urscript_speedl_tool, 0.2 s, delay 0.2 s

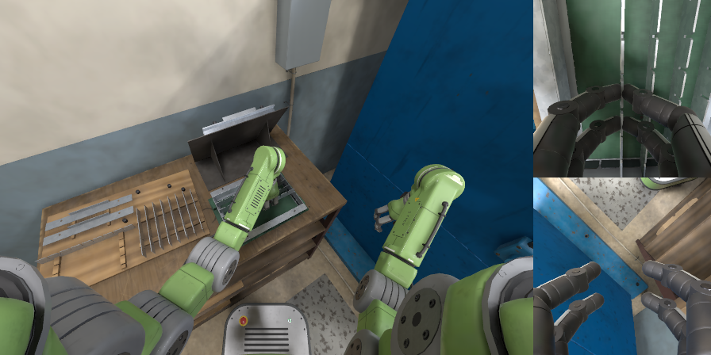R 418 658 287, 0 100 0, -97 0 22, 40, tips 18 -28 146, 18 28 147, -18 28 147, -18 -28 147. L 0 702 404, -4 100 2, -48 -3 88, 0, tips 19 5 146, 18 -6 146, -18 -6 146, -18 6 145. Base. Head 0 53. Camera 765, 0 80 60, 100 -1 0

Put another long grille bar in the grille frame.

speedl(in_tool([0.000, 0.000, 0.000, 0.00, 0.00, 0.00]), a=5) # right
rq_move(174) # right
set_thumb([0.000, 0.000, 0.000]) # right
set_index([0.000, 0.000, 0.000]) # right
set_middle([0.000, 0.000, 0.000]) # right
set_ring([0.000, 0.000, 0.000]) # right
speedl(in_tool([0.004, -0.002, 0.025, 0.00, 0.00, 0.00]), a=5) # left
rq_move(255) # left
set_thumb([0.000, 0.000, 0.000]) # left
set_index([0.000, 0.000, 0.000]) # left
set_middle([0.000, 0.000, 0.000]) # left
set_ring([0.000, 0.000, 0.000]) # left
set_base([0.000, 0.000, 0.00])
set_head([0.00, 0.00])
